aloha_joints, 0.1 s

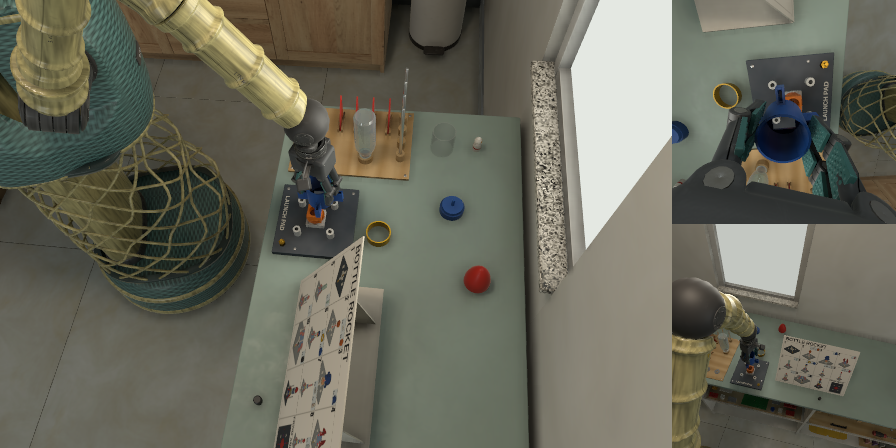R joints 156 14 -17 122 -9 -31 114, 579 -428 158, 1 0 -100, -79 61 -1, 57. Torso joints 595. Base. Camera 576 -1101 1236, 2 47 -88, 99 -16 -6
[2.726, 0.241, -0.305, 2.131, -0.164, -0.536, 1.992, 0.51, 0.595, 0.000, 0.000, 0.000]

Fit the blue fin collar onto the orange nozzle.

[2.707, 0.243, -0.311, 2.166, -0.161, -0.490, 1.987, 0.42, 0.595, 0.000, 0.000, 0.000]
